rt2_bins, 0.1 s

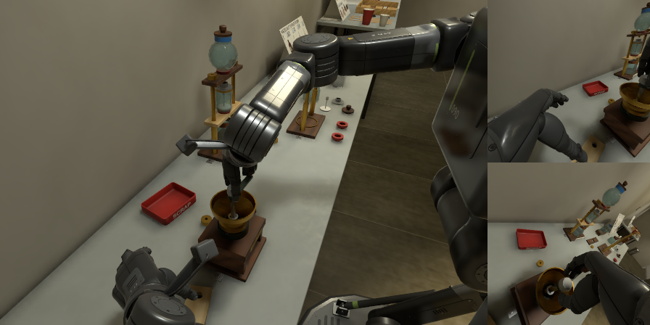R 457 50 211, 0 0 -100, 40 -91 0, 36, tips 15 21 124, 24 72 125, 6 72 125, -10 42 58, -22 41 52. L 518 253 162, -5 -56 -83, -92 34 -17, 96, tips 15 12 123, 21 -106 124, 4 -106 125, -13 -107 122, -28 -104 102. Base. Camera 311 547 650, 20 -79 -58, -96 -26 2

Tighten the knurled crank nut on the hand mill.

0 128 128 128 128 128 128 151 128 128 128 128 128 128 128 128 128 128 127 131 129 127 130 128 128 128 128 128 128 0 128 128 128 128 128 128 128 128 128 128 128 128 128 128 128 128 128 128
